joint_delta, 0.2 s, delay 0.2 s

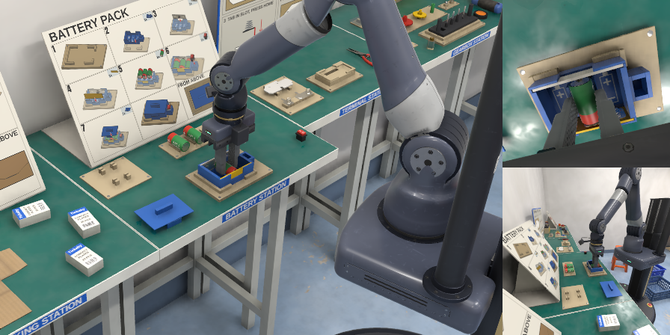R joints -11 37 98 0 45 24, 467 78 36, 0 0 -100, -23 -97 0, 24. Torso joints 455. Camera -287 1306 1081, 40 -70 -59, -85 -53 6

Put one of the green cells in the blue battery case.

R501506496501503498515
